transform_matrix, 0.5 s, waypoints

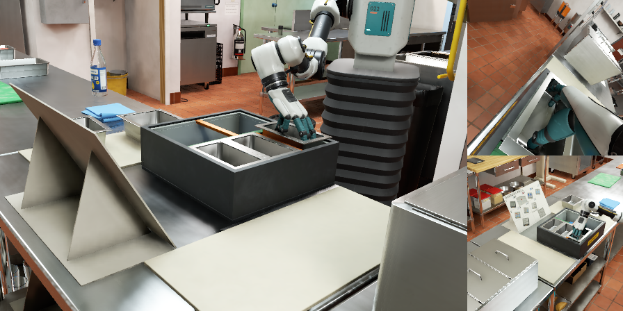R 624 -158 1004, 0 -9 -100, 42 90 -8, 94, tips 19 -2 126, 25 124 114, 4 91 125, -14 122 115, -19 34 62. Base. Camera 1779 86 1395, -89 -30 -35, -34 94 4
matrix: -0.905 0.424 -0.004 0.624 0.423 0.902 -0.090 -0.158 -0.034 -0.083 -0.996 1.004; gripper: 0.094; thumb: 0.019 -0.002 0.126; index: 0.025 0.124 0.114; middle: 0.004 0.091 0.125; ring: -0.014 0.122 0.115; little: -0.019 0.034 0.062
base: 0.000 0.000 0.000

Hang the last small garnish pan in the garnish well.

matrix: -0.905 0.425 -0.004 0.624 0.423 0.902 -0.090 -0.160 -0.035 -0.083 -0.996 0.993; gripper: 0.096; thumb: 0.024 -0.036 0.109; index: 0.025 0.139 0.103; ring: -0.016 0.139 0.103; little: -0.018 0.033 0.062
